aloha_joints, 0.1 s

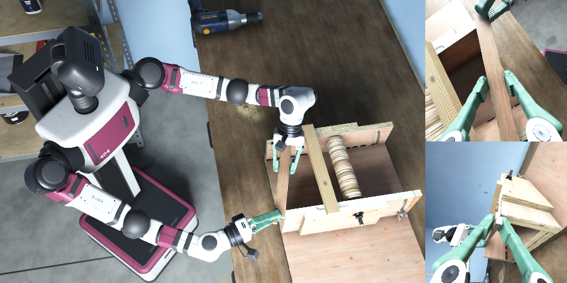R joints 48 -7 43 -88 43 -2, 625 110 165, 49 87 0, 0 0 -100, 8. L joints 54 42 62 -115 105 124, 564 250 179, 23 -45 -86, -89 -45 0, 31. Torso joints 660. Camera 814 -344 1407, -34 38 -86, 80 60 -5
[0.945, 0.740, 1.079, -2.013, 1.831, 2.171, 0.31, 0.843, -0.122, 0.752, -1.530, 0.754, -0.039, 0.08, 0.660]

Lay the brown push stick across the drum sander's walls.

[0.944, 0.740, 1.082, -2.014, 1.829, 2.178, 0.21, 0.842, -0.122, 0.753, -1.531, 0.754, -0.038, 0.46, 0.660]
